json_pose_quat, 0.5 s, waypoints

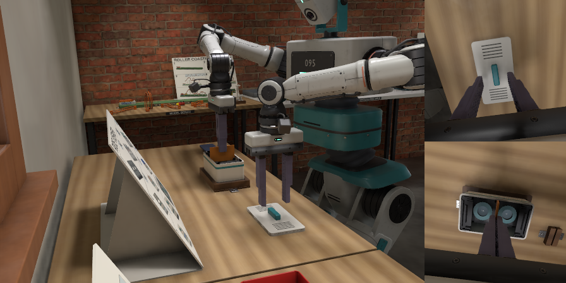R 425 -77 109, 0 0 -100, -18 -98 0, 2. L 452 247 55, 0 0 -100, 98 -18 0, 50. Base. Camera 965 995 416, -42 -88 -23, -90 44 -4
{"right": {"position": [0.425, -0.077, 0.109], "rotation": [0.001, -0.996, 0.090, 0.000], "gripper": 0.002}, "left": {"position": [0.452, 0.247, 0.055], "rotation": [0.001, -0.768, -0.640, 0.001], "gripper": 0.050}, "base": [0.000, 0.000, 0.000]}

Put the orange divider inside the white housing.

{"right": {"position": [0.424, -0.077, 0.069], "rotation": [-0.001, -0.996, 0.089, 0.001], "gripper": 0.020}, "left": {"position": [0.452, 0.246, 0.055]}}
